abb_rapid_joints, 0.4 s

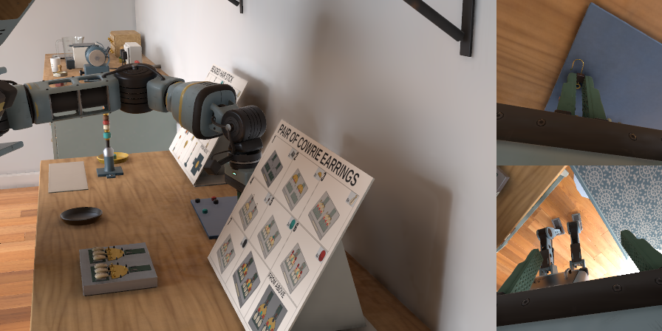R joints 150 52 -76 134 -49 102 -90, 289 -198 252, 0 0 -100, 0 -100 0, 110. L joints 127 43 -108 73 -81 80 68, 612 341 25, 0 0 -100, -63 77 0, 10. Torso joints 375. Base. Camera 982 -1059 530, -24 94 -26, 97 25 -2
T_ROB_R: MoveAbsJ [149.5,51.6,-76.0,134.4,-49.4,101.8,-90.4], vmax, fine, tool0;
T_ROB_R: g_MoveTo 110.0;
T_ROB_L: MoveAbsJ [127.2,43.3,-107.9,73.4,-80.9,79.5,67.6], vmax, fine, tool0;
T_ROB_L: g_MoveTo 9.9;
Set_torso [375.5];
Set_base [0.0,0.0,0.0];

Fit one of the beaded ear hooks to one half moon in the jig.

T_ROB_L: MoveAbsJ [129.0,43.8,-107.2,74.6,-80.5,81.6,65.8], vmax, fine, tool0;
T_ROB_L: g_MoveTo 7.3;
